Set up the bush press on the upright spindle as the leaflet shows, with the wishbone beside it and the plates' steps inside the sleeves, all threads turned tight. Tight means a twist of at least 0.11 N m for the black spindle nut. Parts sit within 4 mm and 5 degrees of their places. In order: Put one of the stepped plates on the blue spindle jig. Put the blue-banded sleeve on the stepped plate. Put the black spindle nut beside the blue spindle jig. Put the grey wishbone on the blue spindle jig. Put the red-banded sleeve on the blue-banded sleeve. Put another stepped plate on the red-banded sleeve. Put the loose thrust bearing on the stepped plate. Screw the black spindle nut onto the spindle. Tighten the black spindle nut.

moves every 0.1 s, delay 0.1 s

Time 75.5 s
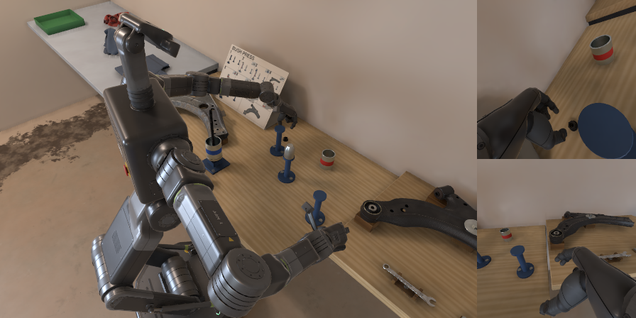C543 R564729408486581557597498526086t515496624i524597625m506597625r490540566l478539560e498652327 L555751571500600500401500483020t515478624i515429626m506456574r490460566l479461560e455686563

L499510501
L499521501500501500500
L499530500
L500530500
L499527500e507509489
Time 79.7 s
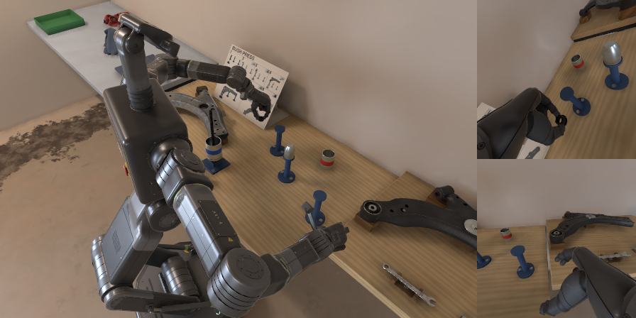C543 R564729408486581557597498526086t515496624i524597625m506597625r490540566l478539560e498652327 L519723555500600500400500492006t515469624i516440625m507455563r490457556l478458551e419673580

L459485460500503500500
L462493455500503501500
L467502451499503501500e496501499
L473509449499503501500
L479515448499503500500
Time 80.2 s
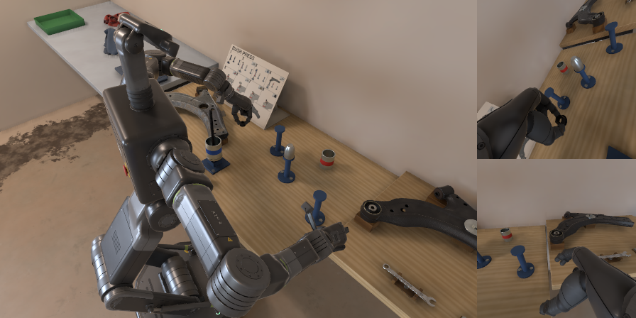C543 R563729408486581557597498526086t515496624i524597625m506597625r490540566l478539560e498652327 L500719533500600501400500497006t515469624i516440625m507455563r490457556l478458551e413672581

L483521447499503501500
L487524448500503501500
L490528449500503501500
L491530449500503500500
L492531451500503500500e528539475
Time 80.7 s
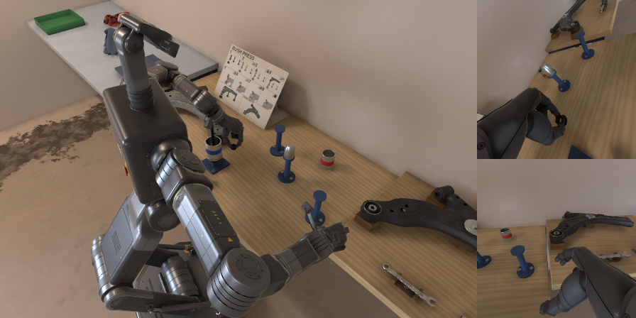C543 R563729408486581557597498526086t515496624i524597625m506597625r490540566l478539560e498652327 L492730508500600500400500502006t515469624i516440625m507455563r490457556l478458551e426689574

L492533452500504500500e525538472
L492536455e519537471
L492541458499503500500e512536470
L493543464499503500500e506531473
L495542475500503500500e499524479
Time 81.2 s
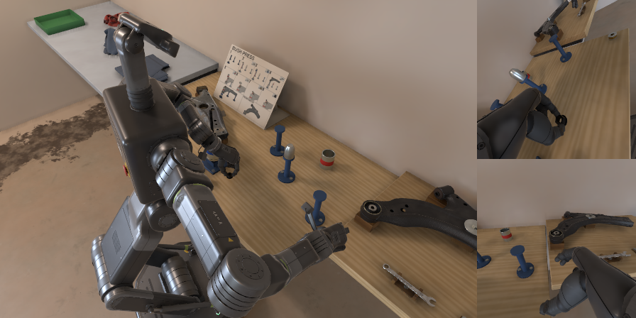C543 R564729408486581557597498526086t515496624i524597625m506597625r490540566l478539560e498652327 L488748485499600500400499507006t515469624i516440625m507455563r490457556l478458551e434706559

L497539487500502499500e495516486
L499531495
L499522499
L500510501
hold
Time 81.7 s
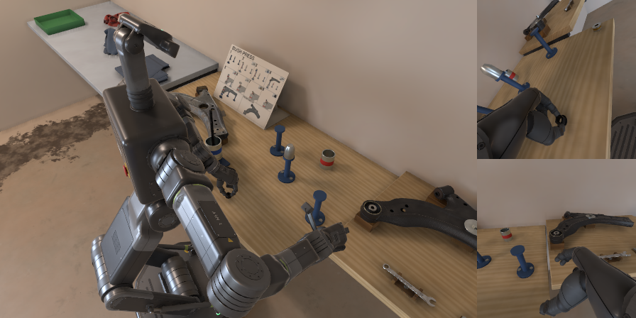C543 R563729408486581557597498526086t515496624i524597625m506597625r490540566l478539560e498652327 L487764479500600500400500510006t515469624i516440625m507455563r490457556l478458551e432712555

Lt503484495
L500500501
hold
hold
L500501501
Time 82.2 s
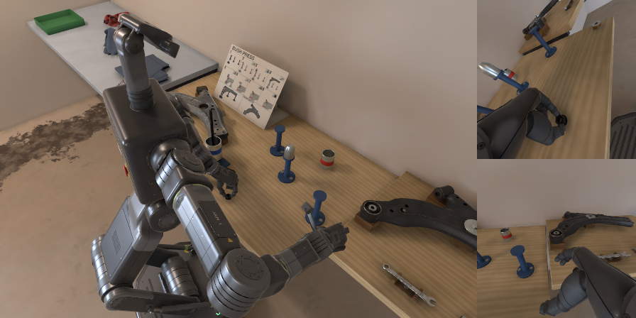C543 R563729408486581557597498526086t515496624i524597625m506597625r490540566l478539560e498652327 L487765479500600500400500510006t516469624i516440625m507455563r490457556l478458551e432712555

L500503501
L500504501
L500503501
L500502500
hold
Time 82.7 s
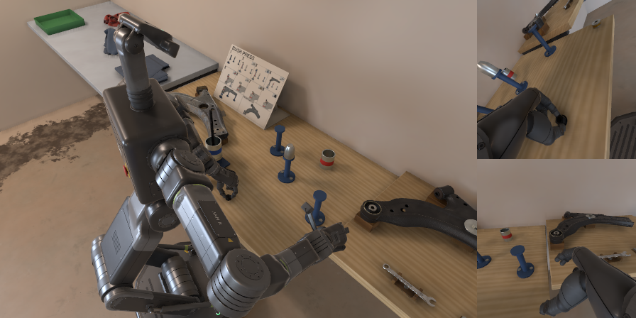C543 R563729408486581557597498526086t515496624i524597625m506597625r490540566l478539560e498652327 L487766479500600500400500510006t516469624i516440625m507455563r490457556l478458551e431712555

hold
L500500501
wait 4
L500500502
hold
hold
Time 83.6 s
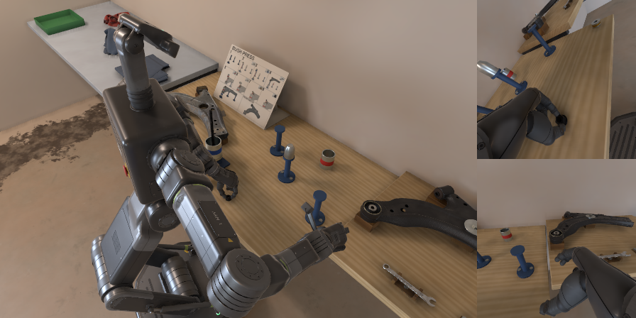C543 R563729408486581557597498526086t515496624i524597625m506597625r490540566l478539560e498652327 L487767479500600500400500510006t516469624i516440625m507455563r490457556l478458551e431712555

hold
Lt500492498i501507498
L501500501500499500500t499500500i500501500
L501500501500498500500t500501500i500499500
L500500501t500502500i500499500
L500499501500498500500i500498500
L500497501t501502500i500497500
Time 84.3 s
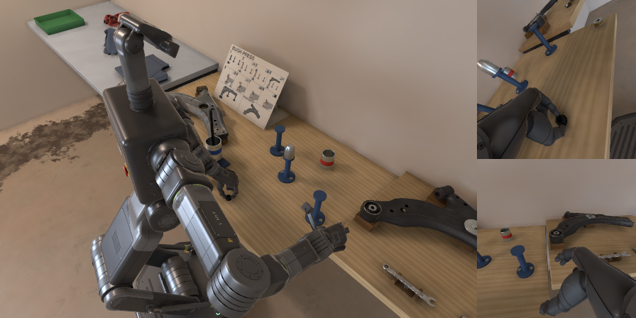C543 R563729408486581557597498526086t515496624i524597625m506597625r490540566l478539560e498652327 L488767479500600500400500508010t516471624i516438625m507455563r490457556l478458551e431712555

L500489500t500507500i500490500m500502503r500502504l500501503
L500479501m500501504r500501503
L500469501t499505500m500501509r500502507l501502506e510493504
L500466501m500501507r500500504l501501503e512492504
L500471501m500500506r500500504
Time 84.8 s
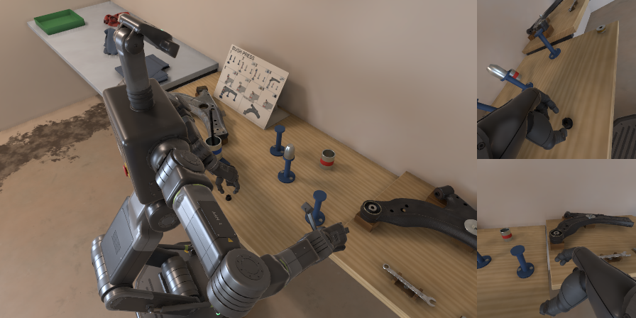C543 R563729408486581557597498526086t515496624i524597625m506597625r490540566l478539560e498652327 L487758479500600500400500507020t516478624i516428625m507457570r490459561l478460555e433711555

L500479501r500500502l500500502
L500488501r500500502
Lm500500501r500500502
Ll500500502
Lr500501501
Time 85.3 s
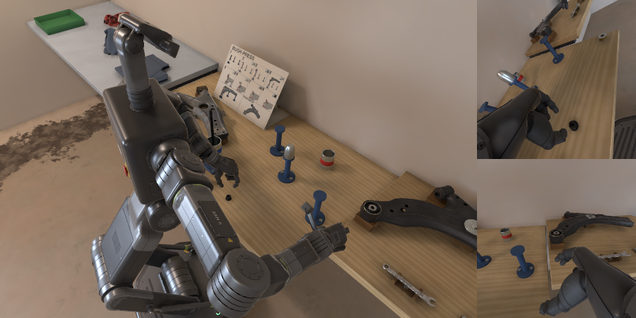C543 R563729408486581557597498526086t515496624i524597625m506597625r490540566l478539560e498652327 L487750479500600500400500507021t515478624i516428625m507457574r490459566l478461559e436709556

Lr500501501
Lt500501500i500498501m500500501
Lt499508502i501490502m499499512l501500500
Lt499520502i504478502m498490532
Lt500528499i506475499m499462546
Lt501525497i506479497m501441537
Li505487497m502456519
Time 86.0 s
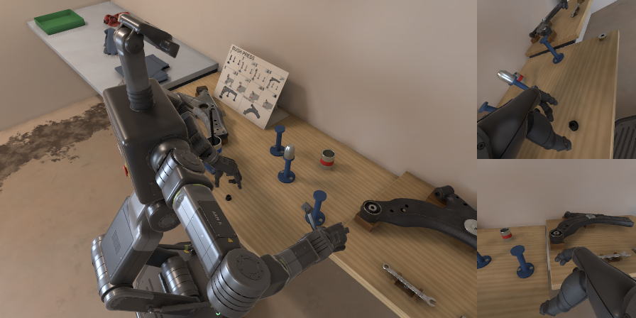C543 R563729408486581557597498526086t515496624i524597625m506597625r490540566l478539560e498652327 L487750479500600500400500507079t515505625i521401626m505423623r490460566l479461559e436709556

Lm501474502
Lm500489499
hold
Rt505503501i500503499m500501500
Rt532522500i501513496m500509500r500500505l501500501
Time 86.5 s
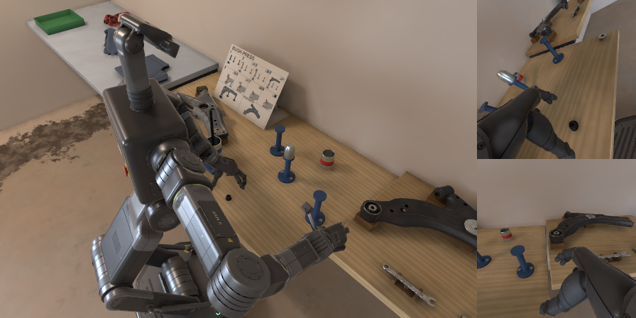C543 R563729408486581557597498526086t516497625i524598625m506597625r490540566l478539560e498652327 L487750479500600500400500507096t515512623i524395624m506394625r490460566l479461559e436709556

Rt554549487i502527488m500525497r498510535l500500514
Rt551573468i502535480m499545484r493552554l492522540
Rt517581454i502531477m499540482r493596530l481564537
Rt487563461i501519483m499528482r495588500l480581509
Ri501509491m499512489l486558488
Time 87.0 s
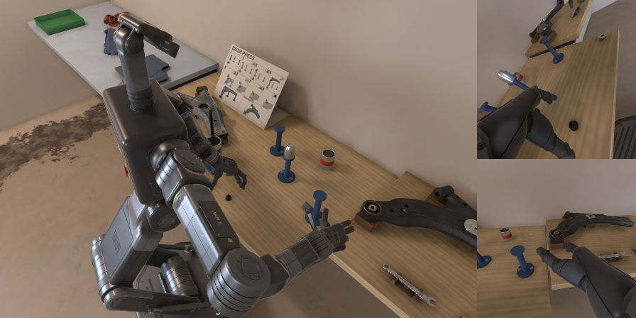C543 R563729408486581557597498526039t571590582i527640600m505648608r483625613l462596603e498652327 L487750479500600500400500507096t515512623i524395624m506394625r490460566l479461559e436709556

Rt492511491i500501499m499504495l496522487
Rt496502500i499483511m500491506r500499500l499503497
Rt502497503i497458515m500467516r501481509l502492505
Rt504494505i497453507m500445512r503458509l506473510
Rt504496503i498462497m500453501r503450500l508460504
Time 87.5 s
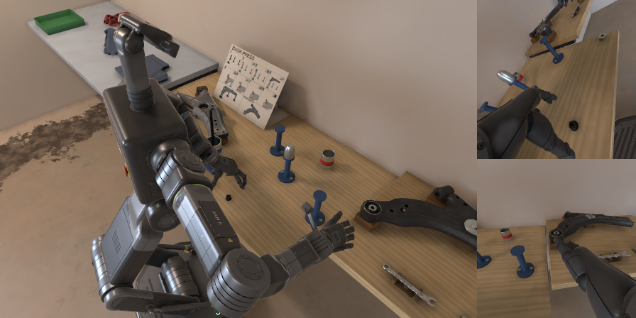C543 R563729408486581557597498526000t561600578i524603612m504618619r484616614l461607596e498652327 L487750479500600500400500507096t515512623i524395624m506394625r490460566l479461559e436709556

Rt504497501i499479495m500467493r502462492l507463495
Rl504478492
Rt501498501i500494497m500493497
Rl501497499
R505498501498501501500 L500495505t500496501i500505501m500505500
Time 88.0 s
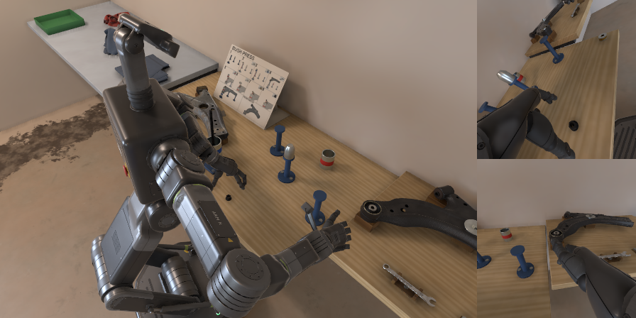C543 R563729408486581557597498526000t564596579i523580605m504585611r486578606l468569591e498652327 L487750479500600500400500507096t515512623i524395624m506394625r490460566l479461559e436709556

R516496500495504502500 L500488513499500501500
R530495499491507503500 L501479524497499502500t500494501i500504500m500505500
R544493498487510503500 L501470534495499504500i500499499m500504500
R552491497485512504500 L501465541493499506500t499497500i500497498e483459536
R555490496484513504500 L501462544491499507500e477452537
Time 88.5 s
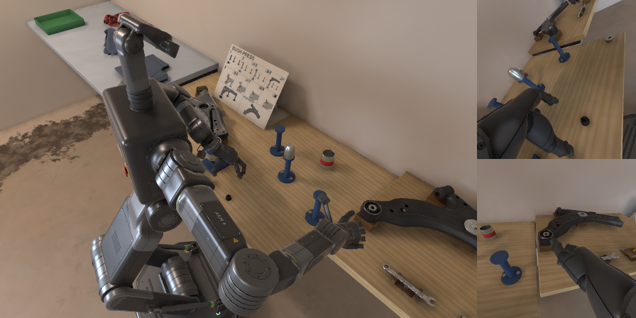C543 R579727406488589545599507513000t565595580i523580605m504584611r486578606l468569591e505657332 L488739491495600494400496506087t515505624i523404627m506401625r490460566l479461559e431698567

R555490496483513505500 L501460545490498508500i500496498e471449534
R555490496483512505500 L502459546488497509500
R555490496483512504500 L505460546487495509500t500497501i500493498m500501500
R555491496483512504500 L510462546486494509500t501500500i501496498m501500500
R552492497484512504500 L518465544485493509500t500501500
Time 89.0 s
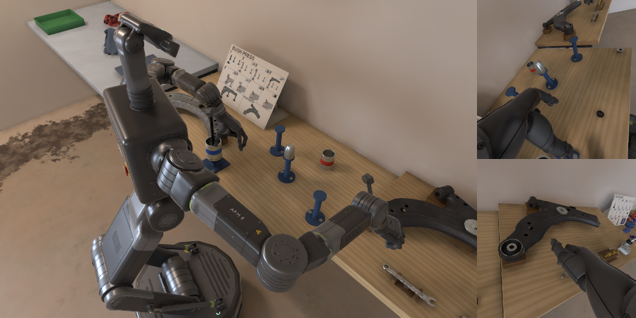C543 R607723402487597522598516489000t565595580i523580605m504584611r486578606l468569591e524666349 L490720513482595475402482502086t515503625i523402627m506402625r490460566l479461559e416676580

R548493498485511504500 L527470542485491508500i501497498m500499500
R539494498487509503500 L537478536487488505500i500497498
R528495499490506502500 L545488527490486502500
R517496498494503501500 L547496518493483500500
R507497499497501500500 L544502510497482498500i500497498
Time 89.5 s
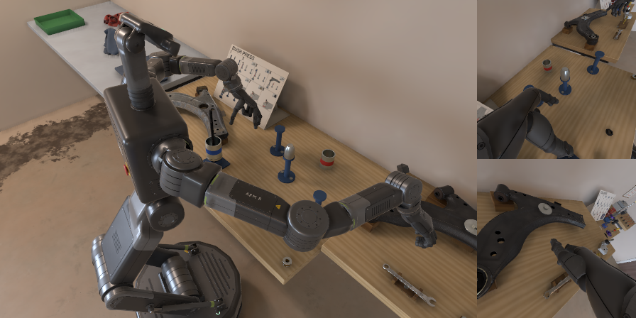C543 R624721400483598506594518472000t565595580i523580605m504584611r486578606l468569591e537666371 L509711528483586452405474486087t515505624i523405627m506401625r490460566l479461559e422673580

L538505505500482495500i501496498
L533505502503482493500
L528505502504482493500i501496498e516505495
L526505501506482492500i500496498
L522505501507482492500i500496498
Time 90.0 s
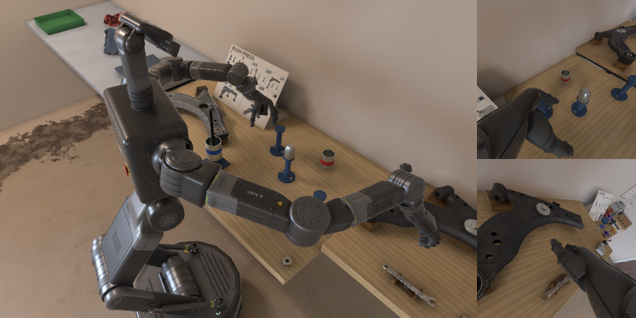C543 R625720400483598505594517472000t565595580i523580605m504584611r486578606l468569591e537665371 L527713530506588454411484457087t515505624i524406628m506401625r490460566l479461559e431677577

L519504500507482492500i500496498
L516502500507484492500
L512501500506487493500
L507500500505492495500
hold
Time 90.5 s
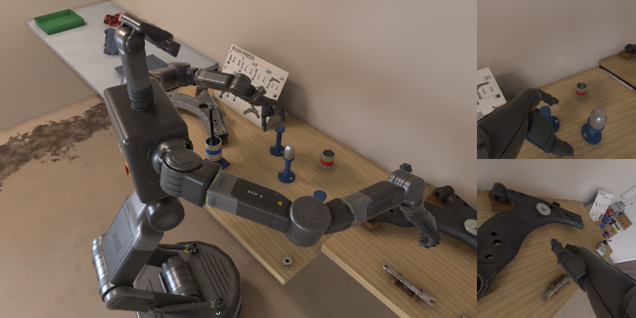C543 R625721400483598505594518472000t565595580i523580605m504584611r486578606l468569591e537666371 L536715530527591467423499436087t515505624i523406628m506401625r490460566l479461559e437682574

L500499501501499499500
L499499500
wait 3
R498498500 L498499500
R497497500 L497499500
hold
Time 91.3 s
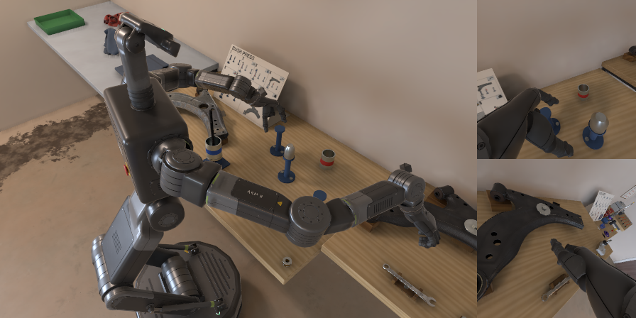C543 R625720400483598505594518472000t565595580i523580605m504584611r486578606l468569591e537665371 L536715530527591468424500435087t515505624i523406628m506401625r490460566l479461559e437682573

hold
hold
hold
B499504503
B497511509
B495520516
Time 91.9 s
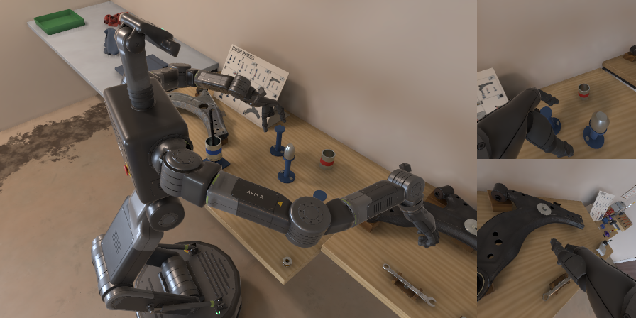C543 R625721401483598505594518473000t565595580i523580605m504584611r486578606l468569591e537665371 L535715531527591468424500435087t515505624i523406628m506401625r490460566l479461559e436682574

B493527523
B490535529
B488542534
B486548539
B485553545
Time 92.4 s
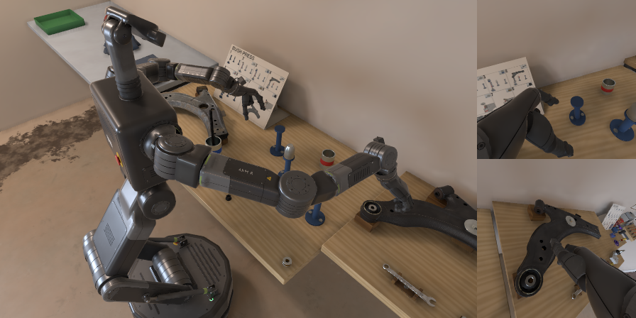C543 R614720440483598503597518484000t565595580i523580605m504584611r486578606l468569591e530665400 L509715559531591472433500426087t515505624i523406628m506401625r490460566l479461559e405682589

B483557548
B482561551
B480565554
B479567556
B479569558
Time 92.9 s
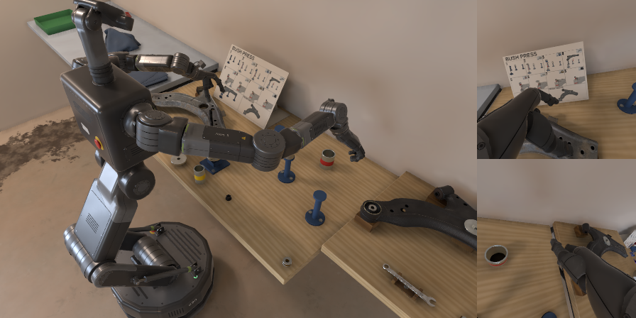C543 R587720500482598499598518503000t565595580i523580605m504584611r486578606l468569591e513665444 L461715595536591478448500415087t515505624i523406628m506401625r490460566l479461559e354682605

B479569558
B480568557
B480565555
B481562552
B482560550
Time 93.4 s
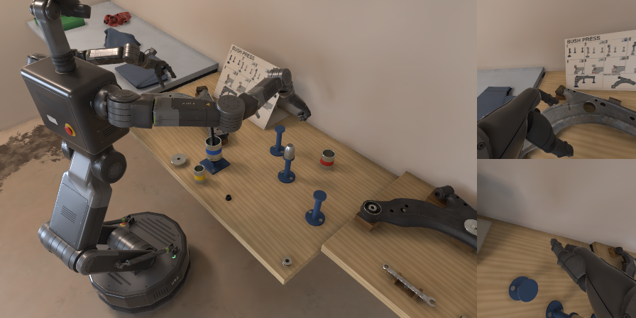C543 R545720557483598495596518524000t565595580i523580605m504584611r486578606l468569591e485665487 L402715624540591486467500406087t515505624i523406628m506401625r490460566l479461559e296682611

B484555546
B485550542
B487545537
B489538531
B492531526
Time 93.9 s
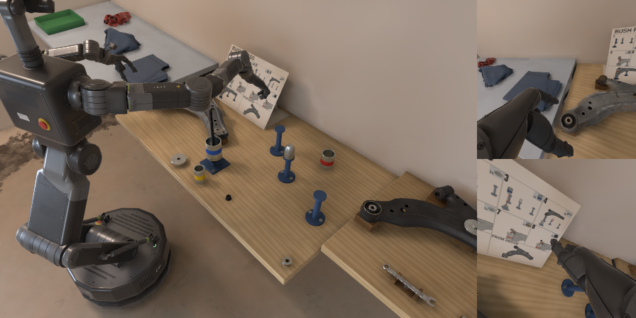C543 R511720589484598493591517537000t565595580i523580605m504584611r486578606l468569591e463665510 L360715636542590492481500402087t515505624i523406628m506401625r490460566l479461559e260682609

B494524520
B496515513
B498507506
hold
hold
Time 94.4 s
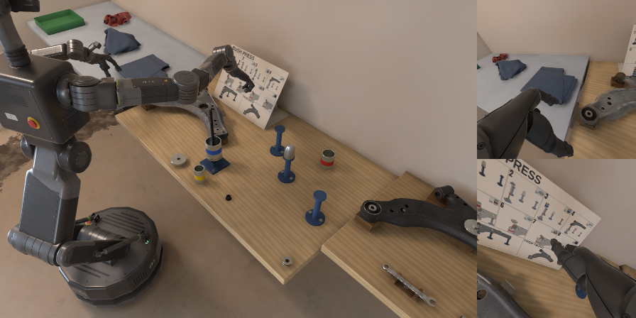C543 R497720600484598492589517542000t565595580i523580605m504584611r486578606l468569591e452665520 L344715639542590494486500401087t515505624i523406628m506401625r490460566l479461559e243682605

hold
hold
hold
R492505502 L504506502
R487514505 L513514504
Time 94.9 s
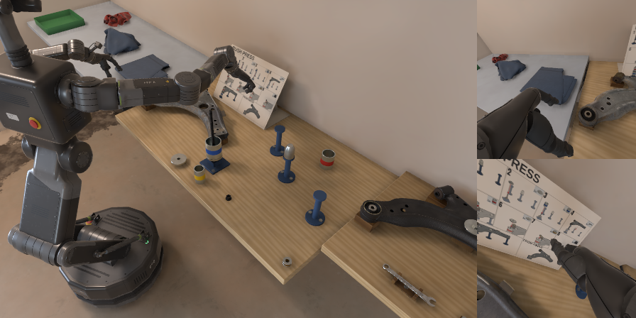C543 R497721600484598493589517542000t565595580i523580605m504584611r486578606l468569591e452666520 L345715639542591494486500401087t515505624i523406628m506401625r490460566l479461559e243682606

R480524509 L523524507
R475530512 L528530509
R471534514 L531535510500499500500
R470535513 L531535510
R472531512500499500500 L528531509e531513500
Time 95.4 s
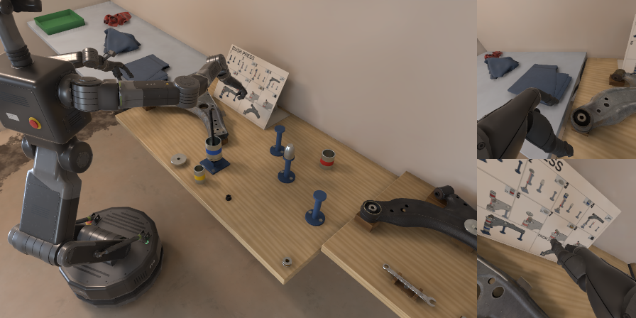C543 R487734606484598492589518542000t565595580i523580605m504584611r486578606l468569591e450671522 L358729643542591494486499401087t515505624i523406628m506401625r490460566l479461559e254689606

R477525510 L523526508
R483517507 L516519506
R489511504 L511513503
R493506502 L505506501
hold
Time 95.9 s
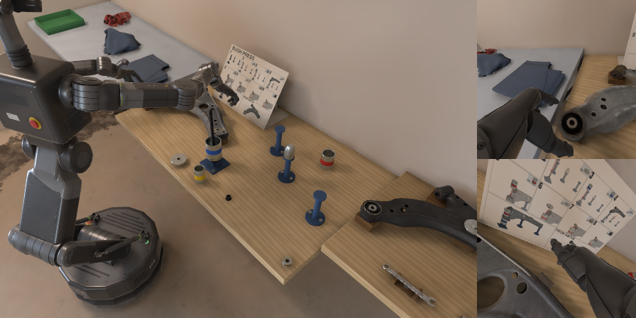C543 R478745610484598492589518542000t565595580i523580605m504584611r486578606l468569591e446676527 L368740646542591494487500401087t515505624i523406628m506401625r490460566l479461559e266694605

L499499500
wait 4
L499498500
hold
L499498500
hold
hold
R498507499 L502506499
R498517499 L506514499
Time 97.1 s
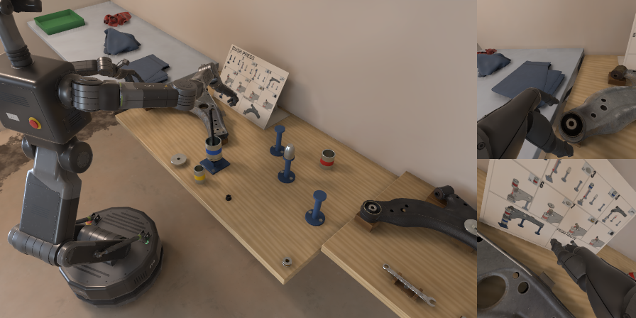C543 R478746610484598492589518542000t565595580i523580605m504584611r486578606l468569591e446677527 L368740646542591494487500401087t515505624i523406628m506401625r490460566l479461559e267694605

R498526500 L508521498
R498529500 L508521498
R498528499 L508520498
R497524499 L507518499
R493517498 L506516498e510504497
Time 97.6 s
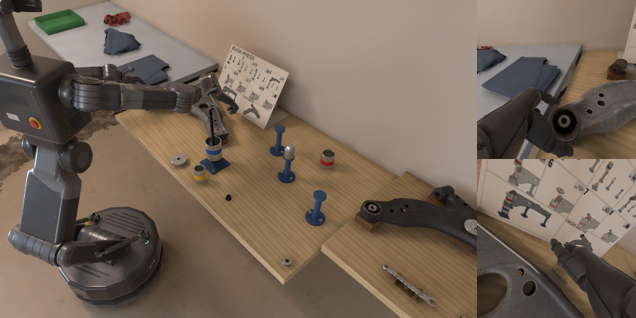C543 R478760610484598492589518542000t565595580i523580605m504584611r486578606l468569591e442683530 L373751646542591494487500401087t515505624i523406628m506401625r490460566l479461559e272699603

R488509497 L504512498
R486503495 L502505499
R485499495
R485498496
R487498496
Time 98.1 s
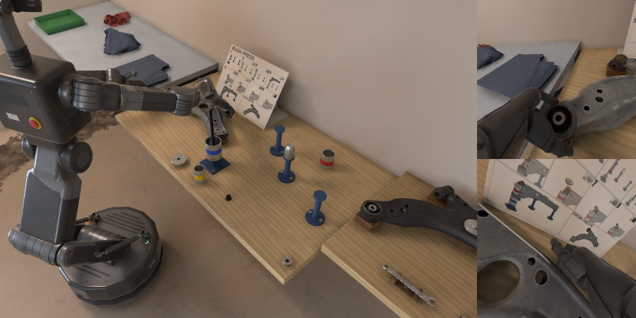C543 R472763608484598492589517542000t565595580i523580605m504584611r486578606l468569591e443684527 L374754645542591494487500401087t515505624i523406628m506401625r490460566l479461559e274700602

R492499497 L499499500
R496499499
hold
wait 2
Lt500495500i500495498m500505500
R499498499 Li500495498
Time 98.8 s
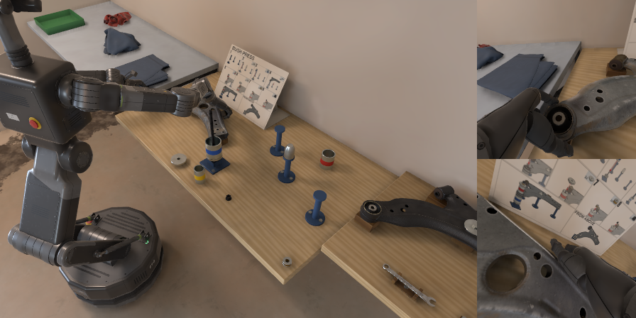C543 R470763608484598492589518542000t565595580i523580605m504584611r486578606l468569591e444684526 L374754645542591494487500401085t515504624i523406628m506402625r490460566l479461559e274700602

Lt500495500m500505500
Lt500496500i501495498m500505500
Lt500495500i501495498m500505500
Li501494498m500505500
Lt500496500i500491498m500505500
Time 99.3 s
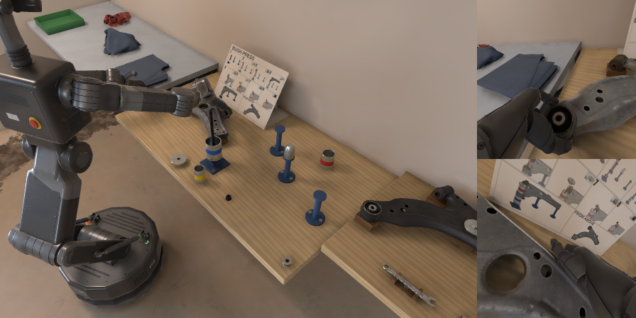C543 R470763608484598492589518542000t565595580i523580605m504584611r486578606l468569591e444684526 L374754645542591494487500401074t515496624i524405627m506411625r490460566l479461559e274700602

Lt500496500m500505500
Lt500499500m500501500
Lt500488500i500502501m500505500r500500499l500500499
Lt501475498i500510502m500511498r500500497l500500497
Lt502467496i499515503m500516497
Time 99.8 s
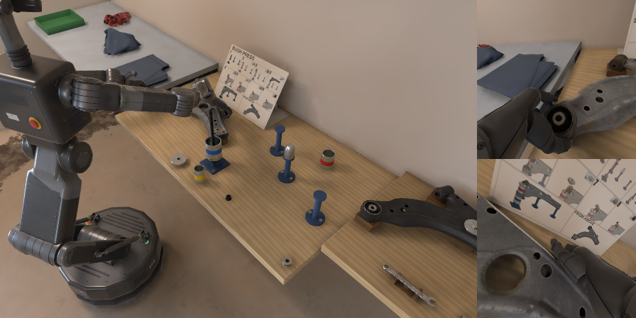C543 R470763608484598492589518542000t565595580i523580605m504584611r486578606l468569591e444684526 L374754645542591494487500401073t515494624i523400626m506413625r490460565l479461559e274700602

Lr500500497
Lt503468495i500509501m500519497r500500497l501499498
Li500507500l501499498
Lr500500497l501499498
Li500504500r500500497l500500498
R499498500
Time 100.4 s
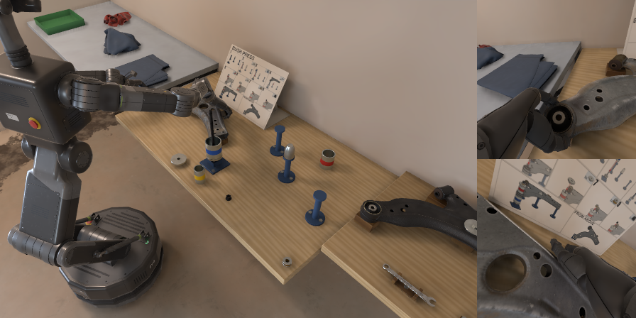C543 R470763608484598492589518542000t565595580i523580605m504584611r486578606l468569591e444684527 L374754645542591495487500401064t515492625i523412628m507413625r490460560l479459554e274700602

R499494500 L500496501t502468494r500499497l500500498
R499489500 L500493501
R499486500 L500490501
R499485500 L499487501i500505500m499521496r499499499l500499499
R499481500 L499484500
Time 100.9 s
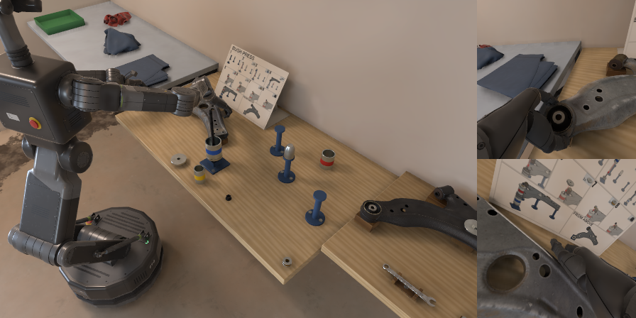C543 R470761608484598491589519542000t565595580i523581605m504584611r486578606l468569591e444683526 L374754645541591494487500401064t514490625i523410628m507412626r490459557l479459552e274700602

R499477500 L499483499t504471495i500507501r500499499
R499476500 L498484499
R499480500 L497482499
R499486500i500498497r501500500
hold
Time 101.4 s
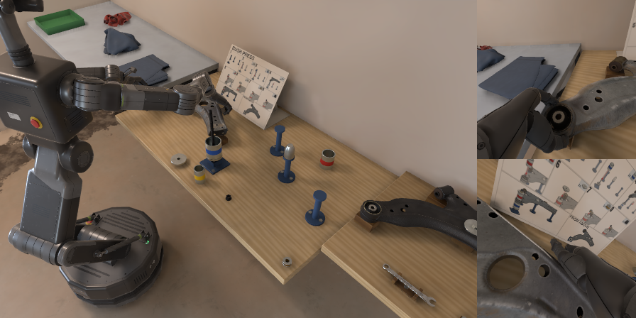C543 R470756608482598491589520542000t565595580i523582607m504584611r486578606l468569591e446680524 L374749645541591494487499401063t514489624i523410628m505412626r490458556l478459551e273698603

R499492500
Ri500498497
Ri500497496r500499499
hold
L498494498
L498494497
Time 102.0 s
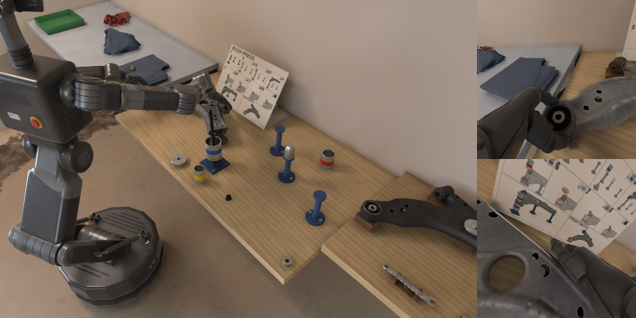C543 R470755608482598491588520542000t565595580i523581605m504584611r487578605l468569591e446680525 L374748645542591494487499401064t514489625i523410628m505412626r490458556l478459551e273698603

Ri499497497r499500500
Lt505471495i499508500r499499500
hold
hold
R499483499r500500501 L497486499
R499473499i501497497 L497476499
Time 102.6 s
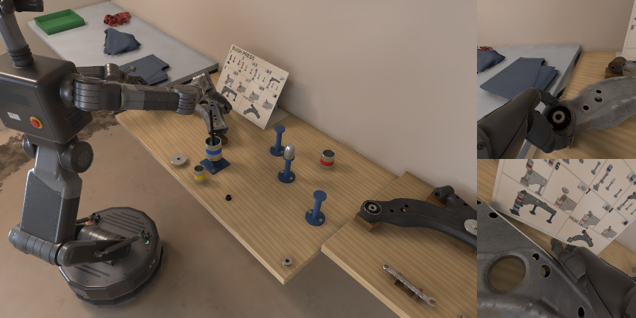C543 R470754608482598491588520542000t565595580i522581605m504584611r486578605l468569591e446680524 L374747645541591494487499401063t515489625i523410627m505412626r490457556l478459551e273698603

R499461500 L498463499e500486508
R499455499 L498457499e501482510
R499450499i500498497 L498452499e502480511
R499448500 L498450499e503480511
R499447500 L498449499e503479511
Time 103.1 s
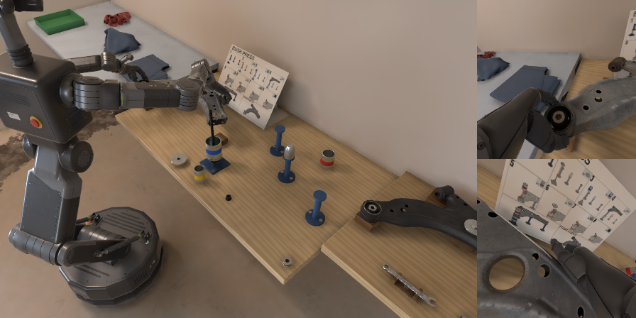C543 R470736608482598491589520542000t565595580i523581605m504584611r486578606l468569591e450672522 L374729645542591494487500401063t515489625i523410627m505412626r490457556l478459551e272690608

R498447500502500498500 L498449499e505479510
R498447500 L498449499501500500500e505478509
R499447500 L498449498e506477509
R499447499 L498450498e507478508
R498447499502499498500i500497498 L497450499e508476508
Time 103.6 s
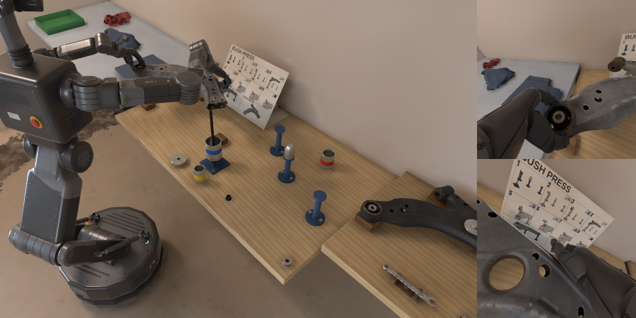C543 R470714608482598491589520542000t565595580i523581604m504584611r486578606l468569591e452664521 L374706645541591495486500401063t515489625i523410627m505412626r490457556l478459551e273680612

R498448499 L497450499e508476507
R498450500 L497452499e509477506
R498455500 L498458498e509479505
R498460499502500498500 L498464499500499500500e508481504
R498469499 L498471499e507485503
